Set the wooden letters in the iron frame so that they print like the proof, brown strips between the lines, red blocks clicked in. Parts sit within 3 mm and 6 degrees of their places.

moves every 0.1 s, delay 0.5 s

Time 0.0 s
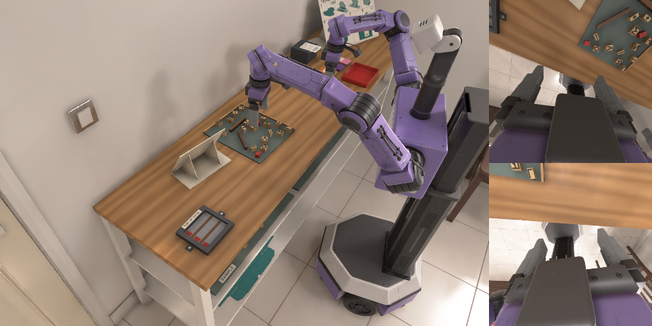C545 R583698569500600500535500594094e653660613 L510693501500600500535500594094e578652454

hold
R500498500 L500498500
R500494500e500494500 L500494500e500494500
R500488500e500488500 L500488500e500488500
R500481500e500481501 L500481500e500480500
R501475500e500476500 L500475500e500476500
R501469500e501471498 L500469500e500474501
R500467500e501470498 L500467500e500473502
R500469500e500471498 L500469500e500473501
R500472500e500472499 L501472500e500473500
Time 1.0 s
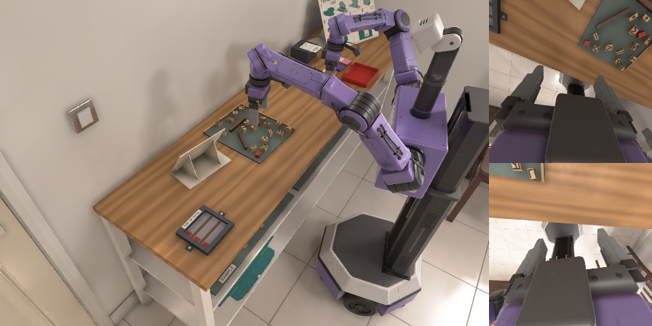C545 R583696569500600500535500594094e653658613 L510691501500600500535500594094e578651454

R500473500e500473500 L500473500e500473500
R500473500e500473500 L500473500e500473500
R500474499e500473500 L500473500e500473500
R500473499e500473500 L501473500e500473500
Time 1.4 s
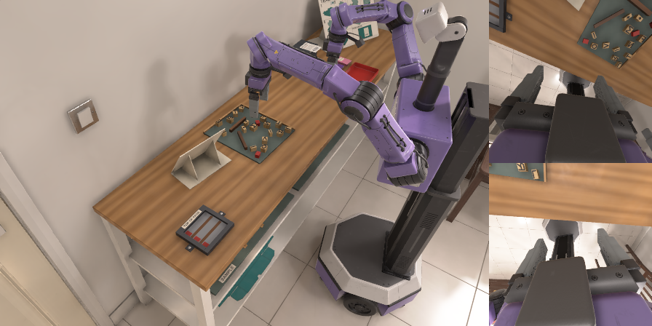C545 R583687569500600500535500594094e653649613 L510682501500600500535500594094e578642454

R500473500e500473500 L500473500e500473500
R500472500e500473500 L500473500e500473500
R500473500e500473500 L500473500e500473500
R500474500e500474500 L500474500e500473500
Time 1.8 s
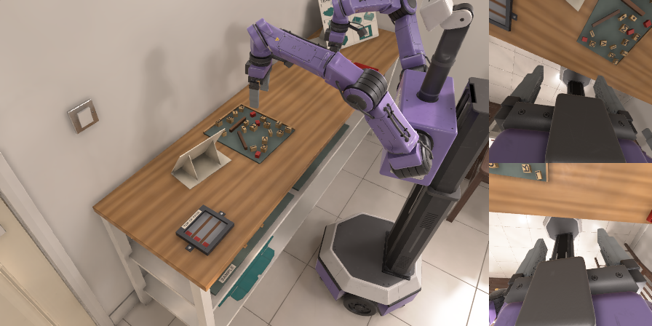C545 R583677569500600500535500594094e653640612 L510672501500600500535500594094e578633455

R500475500e500474501 L500474500e500473500
R500473500e500473500 L500473500e500473500
R500473500e500473500 L500473500e500473500
R500473500e500473500 L500473500e500473500
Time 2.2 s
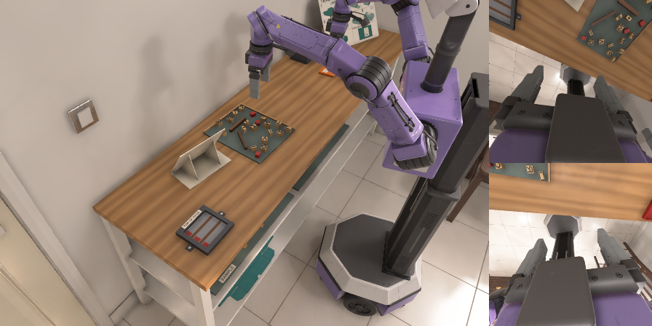C545 R583668569500600500535500594094e653631612 L510663501500600500535500594094e578624455

R501475500e500474501 L500475500e500473499
R501479500e499476503 L500479500e500472498
R500485500e499482503 L500485500e500478498
R500492500
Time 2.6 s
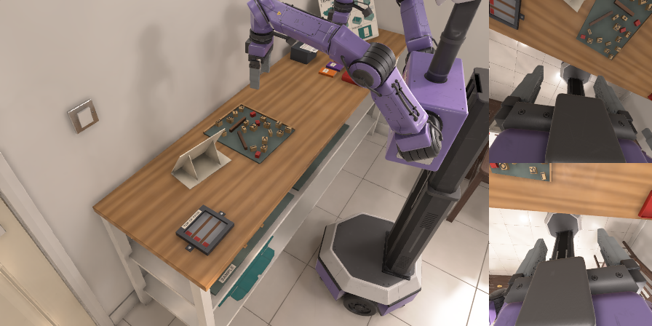C545 R583659569500600500535500594094e653622612 L510654501500600500535500594094e578615455

hold
hold
hold
B500500502
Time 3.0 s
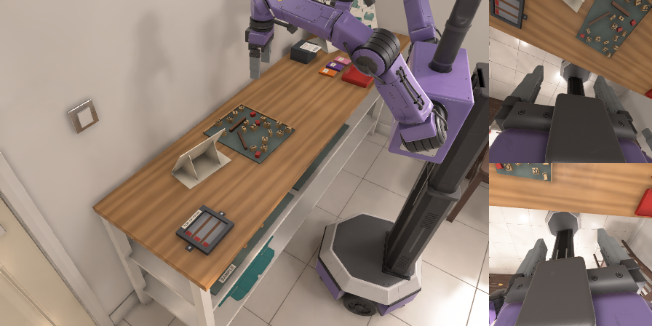C545 R583651569500600500535500594094e653613613 L510646501500600500535500594094e578606454

B500500508
B500500518
B500500528
R499499498 L500500497 B500500537
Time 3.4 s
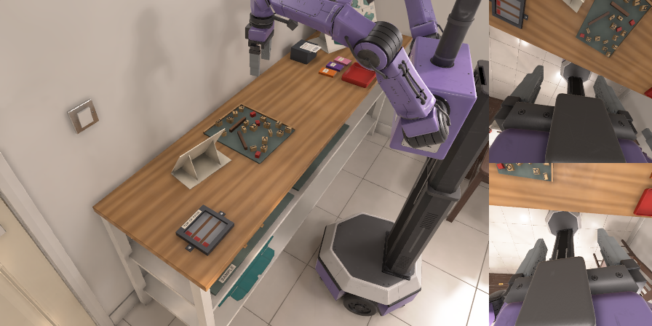C545 R583649569500600500535500594094e653611613 L510644501500600500535500594094e578603454

B500500545
B500500552
R500500499 B500500559
R500500499 L500499499 B500500565
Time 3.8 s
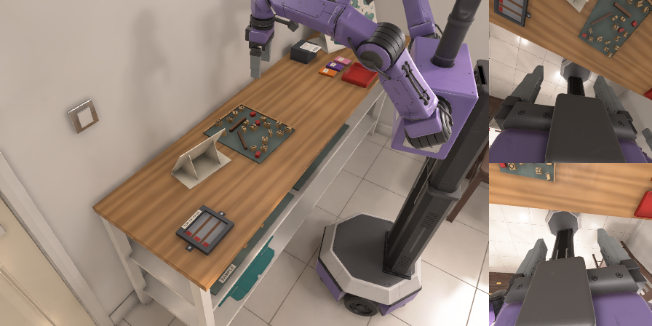C545 R581649567500600500531500595094e650611613 L510644497500600500532500595094e579603452

B500500571
L500500498 B500500575
B500500579
B500500581
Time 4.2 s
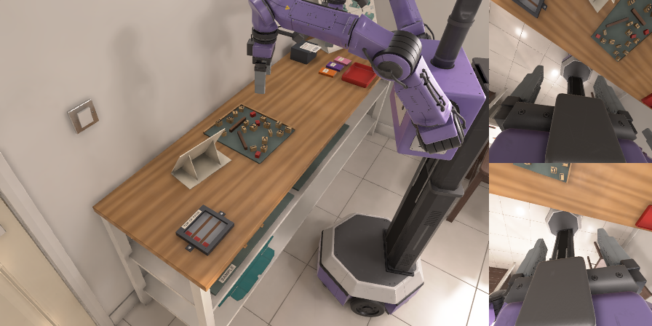C545 R572649554500600500518500598094e635611610 L511644475500600500518500598094e585603442

B500500583
B500500583
B500500582
B500500580
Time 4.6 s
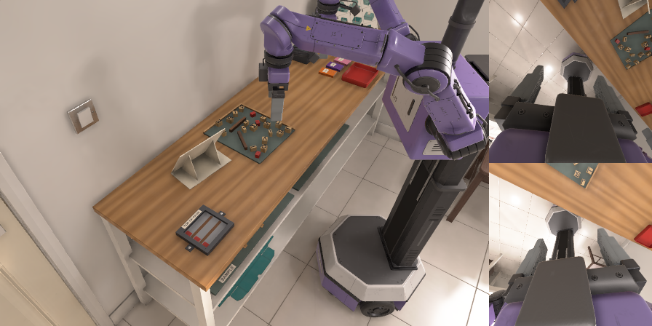C545 R561649534500600500496500600094e612611603 L519644443500600500497500600094e598603427

B500500577
B500500573
B500500568
B500500562
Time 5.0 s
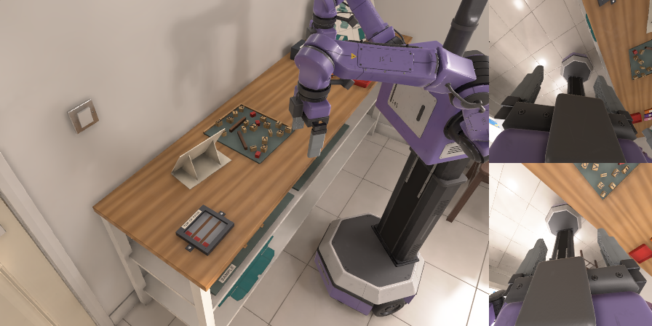C545 R555649508500600500472500596094e588611587 L537644410500600500472500596094e617603414

B500500555
B500500547
L499499502 B500500539
B500500531
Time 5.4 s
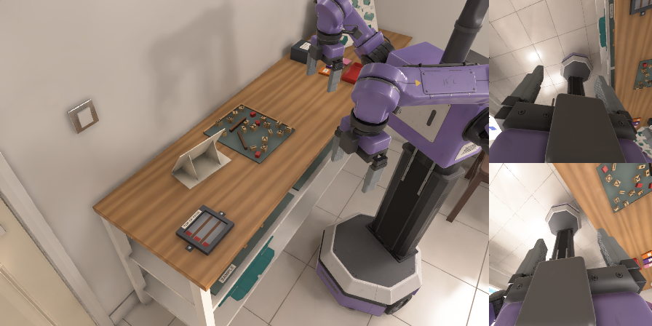C545 R556649484500600500451500587094e569611568 L559644384500600500451500587094e637603406

B500500522
L499500501 B500500513
R499500502 L499500501 B502500506
B512500510
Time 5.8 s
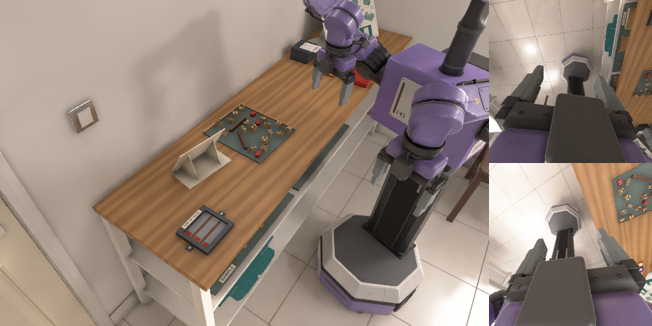C545 R559649468500600500438500579094e558611552 L578644370500600500438500579094e653603403

B527501523
R497501496 B542501537
L496505491 B552502544
B557502549
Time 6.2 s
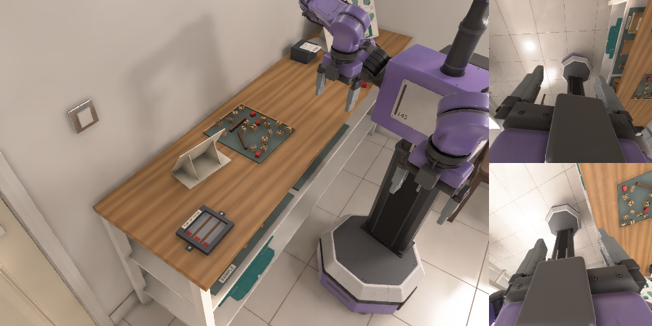C545 R561649462500600500434500575094e554611544 L586644365500600500434500575094e659603403

B556503550
B551502545
R504498504 B541502535
B527501522
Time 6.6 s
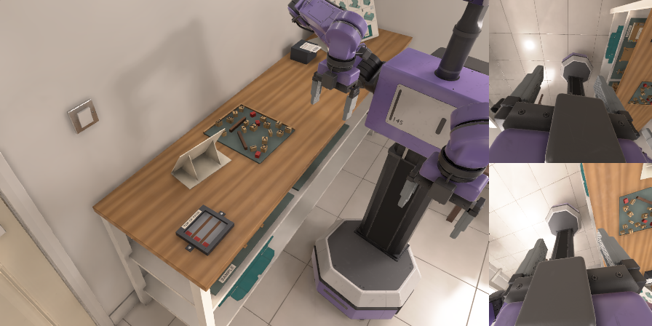C545 R555648447500600499428500569094e544611531 L587643353500600499428500570094e658603396

B511500509
L501497506
R502498507 L501496507
hold
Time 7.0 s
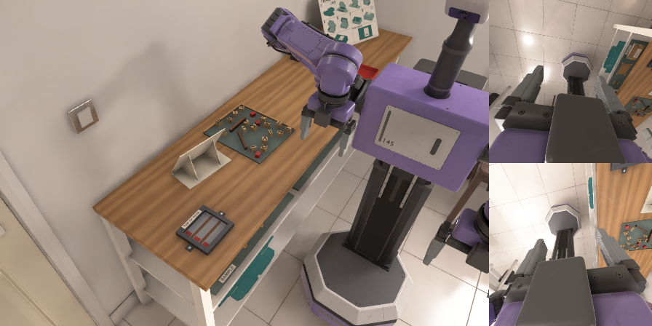C545 R546649414500600500419500559094e524611497 L591644325500600500419500559094e655603380

hold
hold
hold
hold
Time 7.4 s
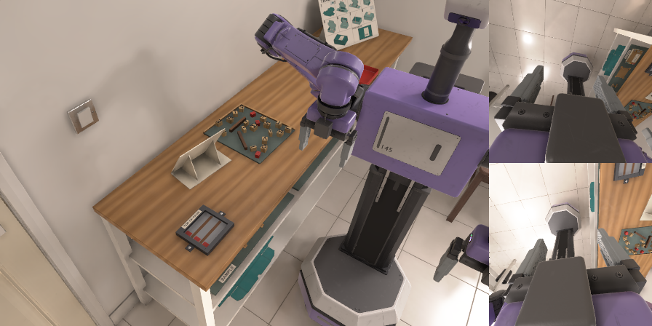C545 R545649408500600500417500556094e519611486 L592644320500600500417500556094e655603375

hold
hold
hold
hold
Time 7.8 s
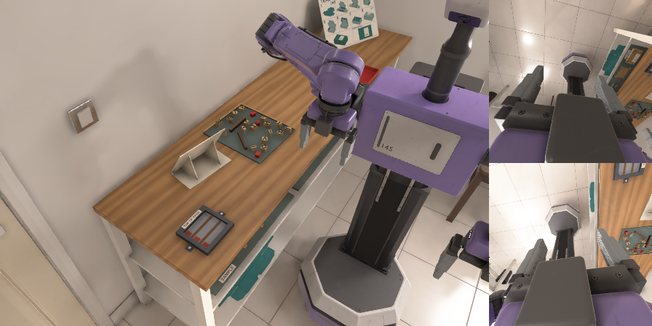C545 R545649408500600500417500556094e519611487 L592644320500600500417500556094e655603375

hold
hold
R501501501
R502505501502501498500
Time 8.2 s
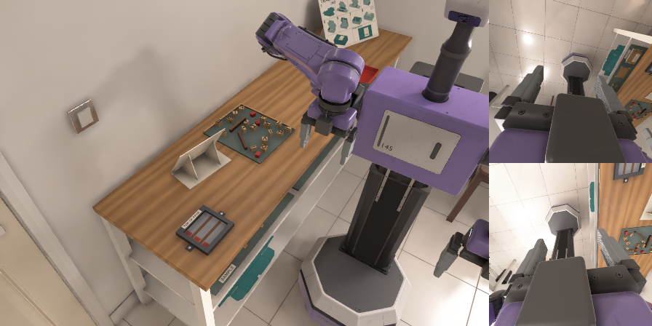C545 R545648409500600500417500556094e519611486 L593643321500600500417500556094e655603375

R505511502505502496500
R507517503509503494500e504496493
R510523505512505492500e507493491
R512528506515507490500e508492489
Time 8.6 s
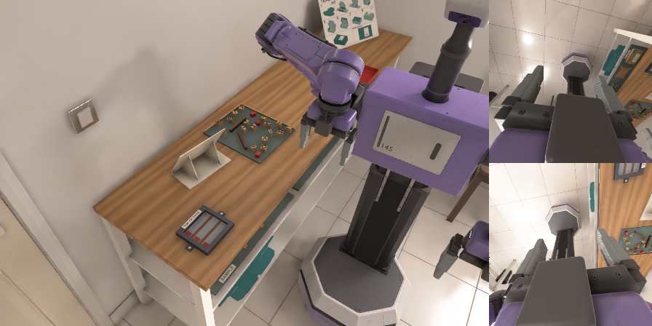C545 R545649408500600500417500556094e519611486 L592644321500600500417500556094e655603375

R514532509517510488500e509492486
R514535510520513487500e510491484
R514537511521517486500e511491482
R513538512522521485500e513490481
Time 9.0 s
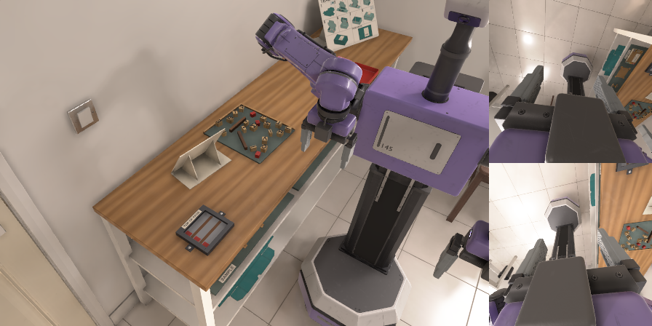C545 R547653409505600506419500558094e519610485 L592644321500600500417500556094e655603375

R511537511523525485500e514490480
R508536510523530486500e517490479
R503534506522535487500e518490478
R496533502520540490500e520490478
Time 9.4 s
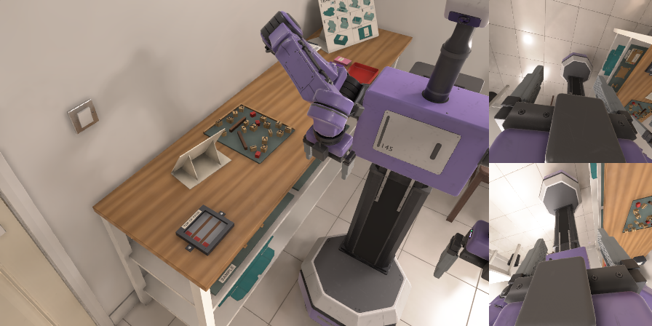C545 R551663412520595525426498567094e522608481 L593643321500600500417500556094e655603375

R487531497518544493500e522490478
R476529493516548496500e524490479
R463527490513552500500e526491479
R447523490510555505500e527491481
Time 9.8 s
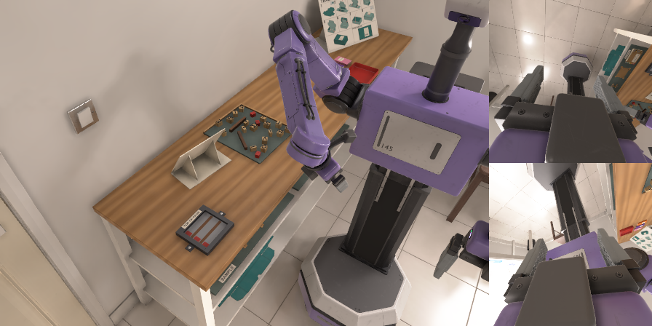C545 R555676416545580539448488585094e527604474 L593644321500600500417500556094e655603375

R431519494508557510500e526491483
R416514503508559514500e524493486
R405510519511561517500e519494489
R398507539515563516500e513496494
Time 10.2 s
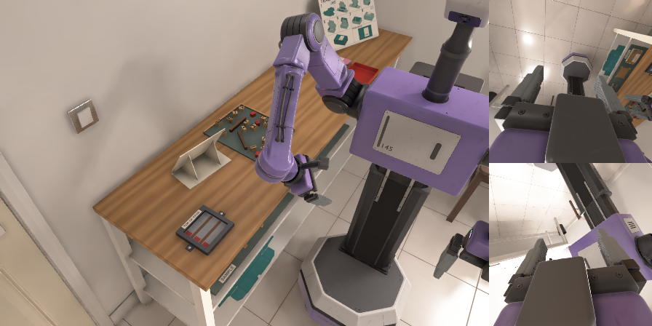C545 R550687415569568525494471595094e534601467 L592644321500600500417500556094e655603375

R399504562519565514500e505498499
R406504583522568510500e499499503
R417503600524569506500
R431501612523569504500
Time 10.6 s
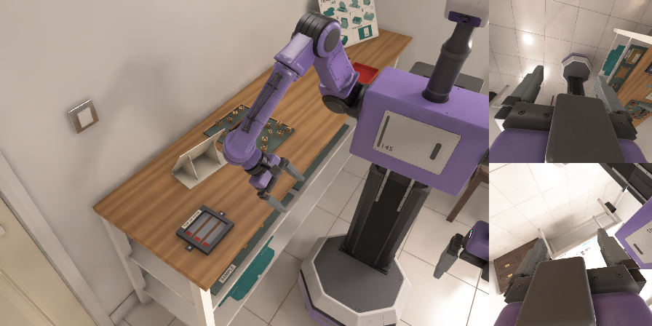C545 R527693413565575486557464574094e542599461 L592644321500600500417500556094e655603375

R446498617522567502500
R460495617520564502500
R473492614518560503500
R484489607516556503500e495501507
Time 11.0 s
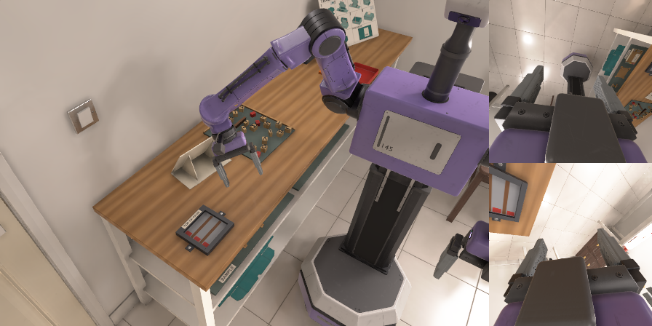C545 R494695433533588465594467505094e544598460 L592644321500600500417500556094e655603375

R493487599514551504500
R500486589511546504500
R505486579510540504500
R508487567508534503500
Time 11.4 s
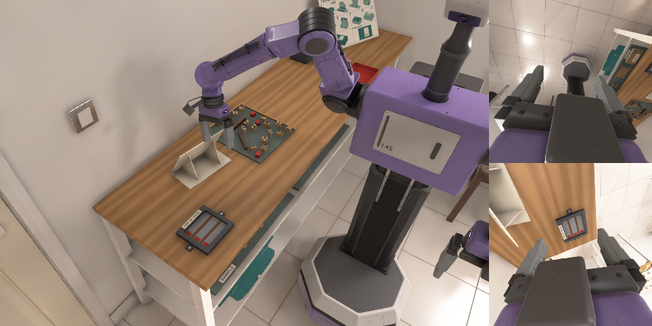C545 R475693471505596473569477432094e541598463 L592643321500600500417500556094e655603375

R510488554507528503500e497500503
R509491542506522502500e498500503
R508494529504516501500
R505497517
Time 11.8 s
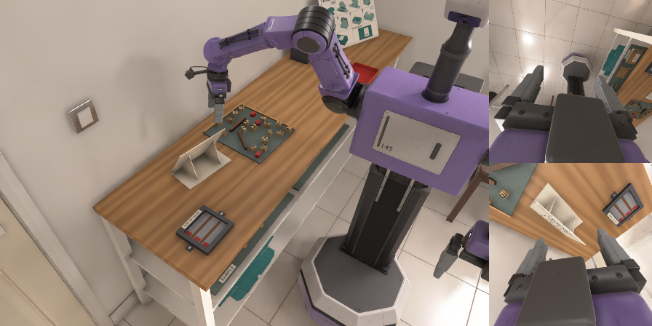C545 R472689504489599489519491402094e540598465 L592643321500600500417500556094e655603375

R503499508501504500500
hold
hold
hold
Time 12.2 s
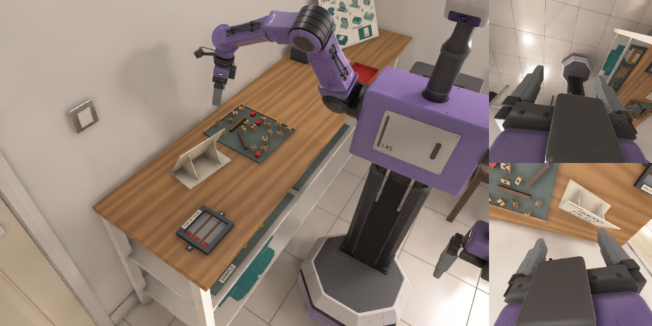C545 R474684522483599500488498401094e539598467 L592644321500600500417500556094e655603375

R503503503500497499500
R508508508500492498500
R518520520500480494500
R528532532500468491500
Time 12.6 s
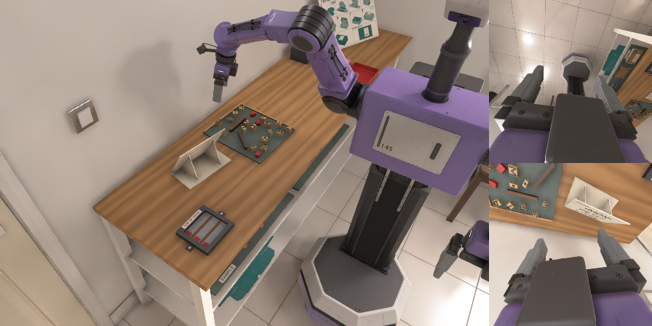C545 R475684525483598503482500402094e538598467 L592644321500600500417500556094e655603375

R535540542501460489500e478506539
R536542544502458489500e475512533
R529533535503467491500
R520521523503478494500
R510509511502489497500
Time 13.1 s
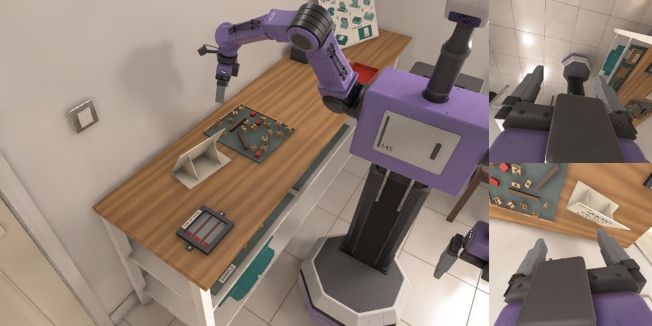C545 R478686527485599502491500400094e537598470 L593644321500600500417500556094e655603375

R505503504
hold
hold
hold
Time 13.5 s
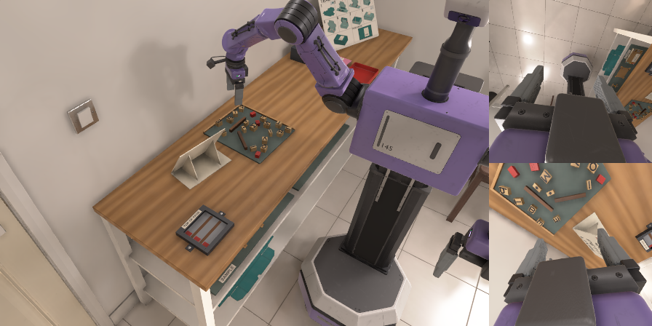C545 R489699541497600499535500406094e530600482 L592643321500600500417500556094e655603375

hold
R501502501500502500500
R502506504500505500500
R504518511500515500500
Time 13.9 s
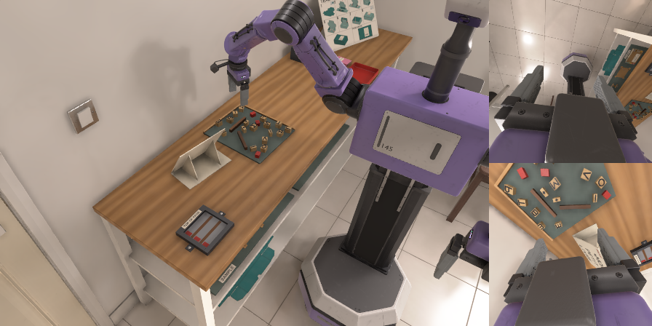C545 R491702544500600500544500410094e529601484 L593644321500600500417500556094e655603375

R506530520500526500500
R509546529500538500500
R511557536500547500460
R514564540500553500460
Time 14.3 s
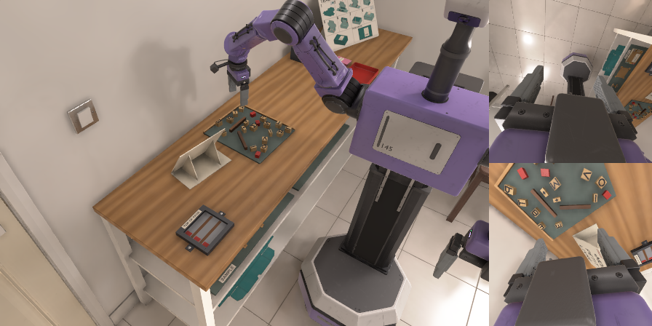C545 R491702544500600500543500410094e529601484 L592644321500600500417500556094e655603375

R514567541501554500460
R514568537501549501478
R511565531501541501500
R508549521501529501500
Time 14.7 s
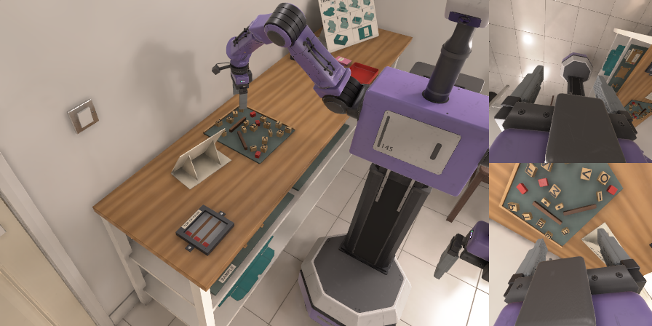C545 R493711549500600500519500402094e523606489 L593644321500600500417500556094e655603375

R505530512501518500500
R502513505
hold
hold
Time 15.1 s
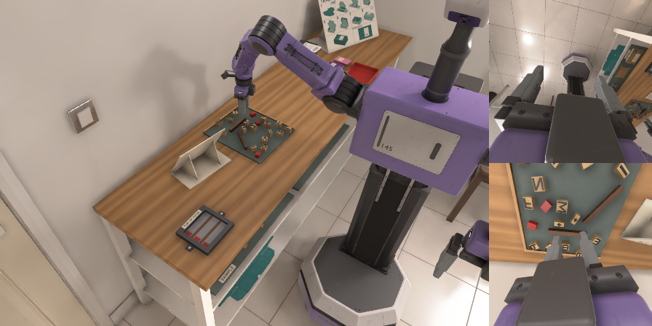C545 R497732562501600500461500408031e514621503 L592643321500600500417500556094e655603375

hold
hold
R500504501500499501500
R500508500500498501500
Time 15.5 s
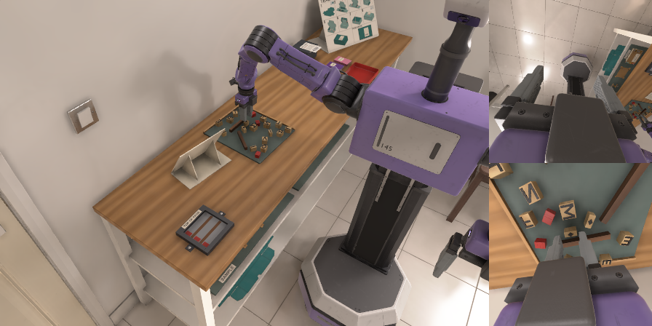C545 R499746568501600500438500422031e511630511 L592643321500600500417500556094e655603375

R501514500
R500517500
R500516500
R500511500
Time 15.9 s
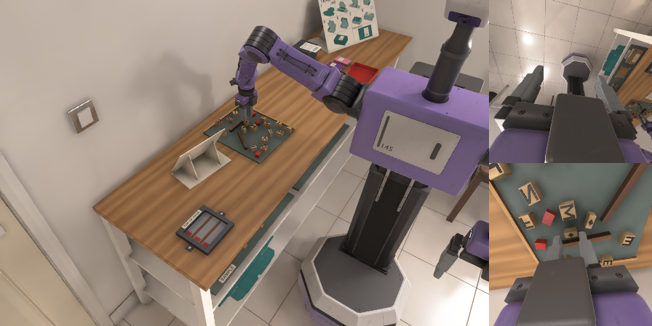C545 R499746568500600501437501422031e511630511 L592644321500600500417500556094e655603375

hold
hold
hold
R500500500500500500488
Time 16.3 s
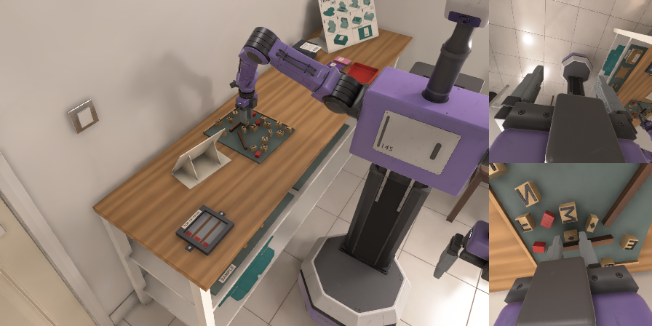C545 R499750568500600500438500421031e511633512 L593644321500600500417500556094e655603375

hold
hold
hold
hold
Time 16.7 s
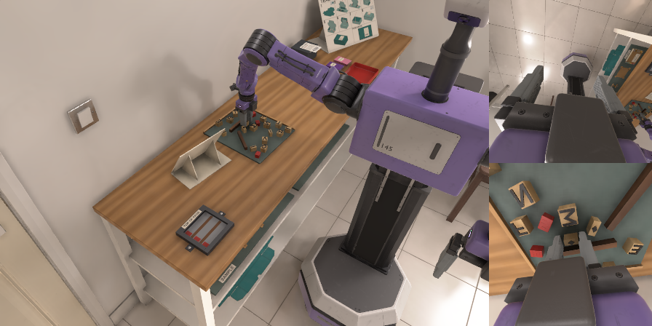C545 R499752568500600501439500421031e510634514 L592643321500600500417500556094e655603375

hold
R500495500
R500488500
R500475498499499500500
R499463495499498500500
R496455486500494500500
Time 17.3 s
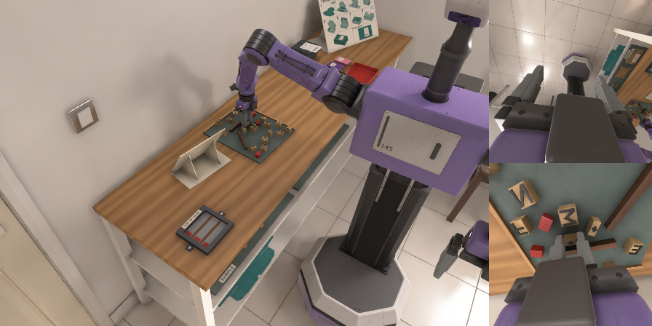C545 R499752568500600501439500421024e510634514 L592644321500600500417500556094e655603375

R493453475500489499500
R489452460500483499500
R485451447500479499500
R483451437499475500500
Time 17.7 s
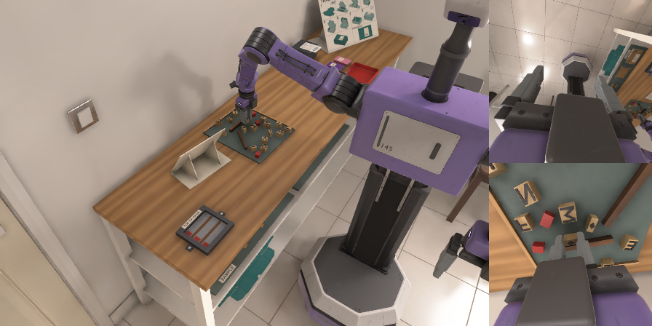C545 R499748568500600500439500421024e511632512 L592643321500600500417500556094e655603375

R481452431499474500500
R480456428499473499500
R479460425499473499500
R479467423500472499500
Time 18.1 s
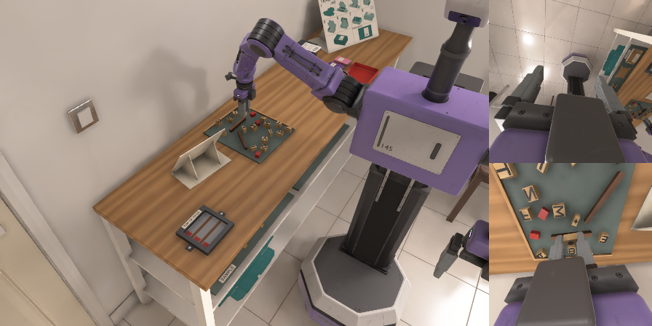C545 R497732559500600501450500413024e513621502 L592643321500600500417500556094e655603375

R478473420499472500500
R477480418499473500500
R477486417499473499500
R476495416500473499500e519502465
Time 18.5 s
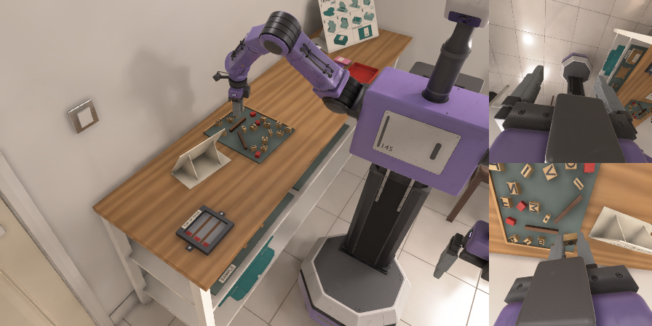C545 R490716536500600501478500402024e521608483 L593643321500600500417500556094e655603375

R475502416500473500500e512507468
R476511416499473500500e506511472
R476519417499473500500e499515475
R477527419499472500500e493520478
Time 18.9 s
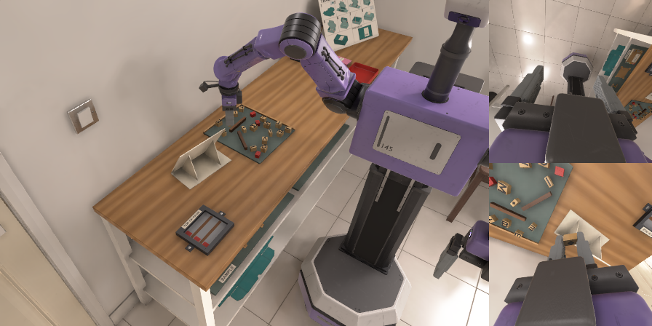C545 R483707510500600501509501400024e532603466 L592644321500600500417500556094e655603375

R477532421499472500500e488525478
R478538423498473500500
R479544427498474500500
R481551436498476501500
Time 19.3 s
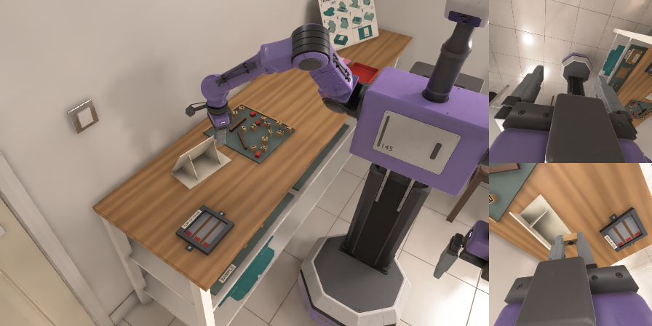C545 R475708483500600501540501408024e537604455 L592644321500600500417500556094e655603375

R484553447499480501500
R489543463499486501500
R494528477499491501500
R497513489
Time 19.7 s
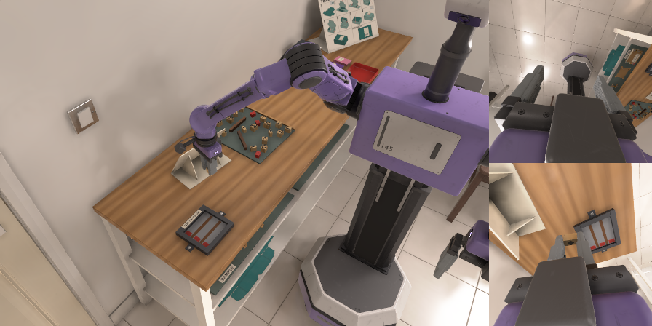C545 R468719457501600502566501425024e534612447 L593643321500600500417500556094e655603375

hold
hold
hold
hold
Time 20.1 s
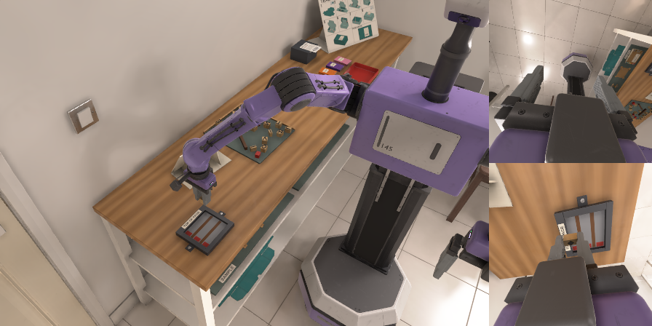C545 R463735440501600502581500441024e528625441 L592644321500600500417500556094e655603375

R501503501
R502507504
R504515508499501500500
R505520511
R505520510
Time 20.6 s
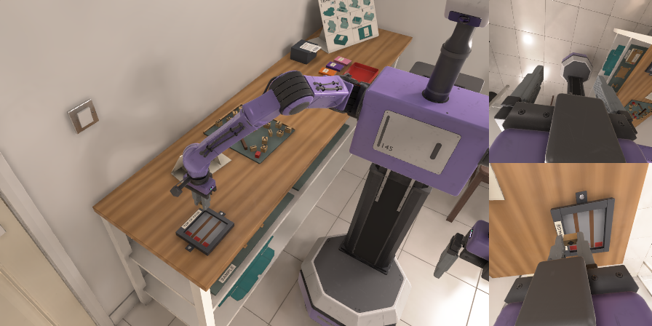C545 R462737439500600501582501443024e526627441 L593643321500600500417500556094e655603375

R504516507500501500500
R502511504
R502510502
R501511500
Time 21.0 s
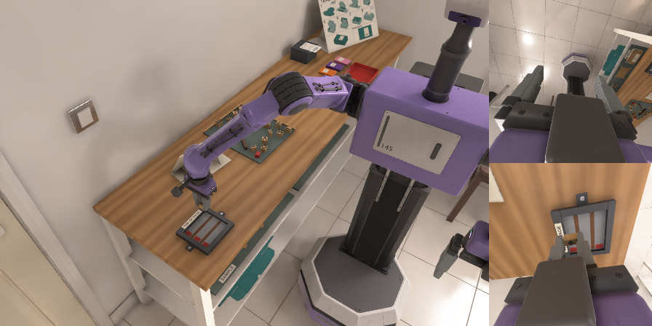C545 R463739440500600500582500443024e526628441 L593644321500600500417500556094e655603375

R500514500
R500515500
R500515501
R500512501
